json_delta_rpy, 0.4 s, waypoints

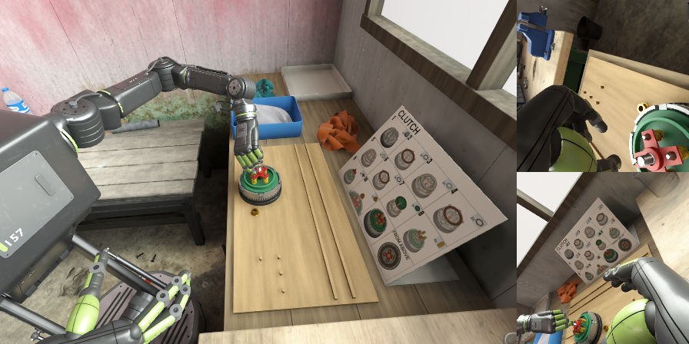R 427 -47 1133, -19 97 -12, 96 16 -24, 96, tips 15 -12 123, 21 106 124, 4 106 125, -13 107 122, -28 104 102. L 435 391 954, 43 6 -90, 3 100 8, 17, tips 15 -24 124, 15 -70 125, 6 -44 74, -10 -40 66, -21 -39 60. Base. Camera 648 -151 1477, -26 68 -69, 95 32 -4

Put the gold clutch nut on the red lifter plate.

{"right": {"position": {"x": 0.0, "y": -0.3, "z": 0.1}, "rotation": {"roll": 0.1, "pitch": -0.1, "yaw": 0.0}}, "left": {"position": {"x": 5.5, "y": -32.6, "z": -14.9}, "rotation": {"roll": 3.5, "pitch": 7.6, "yaw": -24.1}, "grip": 0.19, "thumb": {"thumb_x": 0.1, "thumb_y": 0.4, "thumb_z": 0.0}, "index": {"index_x": -0.2, "index_y": 0.1, "index_z": 0.0}, "middle": {"middle_x": 0.1, "middle_y": -0.6, "middle_z": 0.0}, "ring": {"ring_x": -0.1, "ring_y": -0.5, "ring_z": -0.3}, "little": {"little_x": -0.2, "little_y": 0.0, "little_z": -0.4}}, "base": {"forward": 0.0, "left": -0.2, "turn_left": 0.0}}
